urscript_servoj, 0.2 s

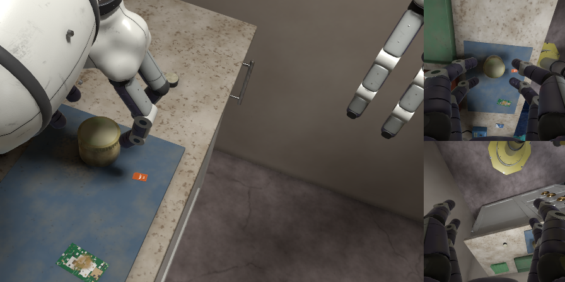R joints 136 16 -92 97 -45 94 144, 467 0 226, 0 0 -100, -46 89 0, 202, tips 29 -117 235, 29 116 235, -29 116 235, -29 -116 235. L joints -44 125 65 101 -64 94 -89, 647 455 112, 6 -5 -100, -65 -76 0, 90, tips 29 57 235, 29 -58 235, -29 -58 234, -29 57 234. Torso joints 429. Camera 179 605 667, 49 -42 -77, -47 -87 17
servoj([2.3810, 0.2778, -1.6139, 1.6977, -0.7927, 1.6482, 2.5215]) # right
rq_move(0) # right
set_thumb([0.029, -0.117, 0.235]) # right
set_index([0.029, 0.116, 0.235]) # right
set_middle([-0.029, 0.116, 0.235]) # right
set_ring([-0.029, -0.116, 0.235]) # right
servoj([-0.7616, 2.1748, 1.1314, 1.7589, -1.1118, 1.6411, -1.5552]) # left
rq_move(142) # left
set_thumb([0.029, 0.057, 0.235]) # left
set_index([0.029, -0.058, 0.235]) # left
set_middle([-0.029, -0.058, 0.234]) # left
set_ring([-0.029, 0.057, 0.234]) # left
set_torso([0.429])

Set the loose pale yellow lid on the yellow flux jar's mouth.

servoj([2.3804, 0.2782, -1.6142, 1.6989, -0.7932, 1.6468, 2.5219]) # right
servoj([-0.7286, 2.2066, 1.1489, 1.7011, -1.0768, 1.6971, -1.5703]) # left
rq_move(141) # left
set_thumb([0.029, 0.058, 0.235]) # left
set_middle([-0.029, -0.058, 0.235]) # left
set_ring([-0.029, 0.058, 0.235]) # left
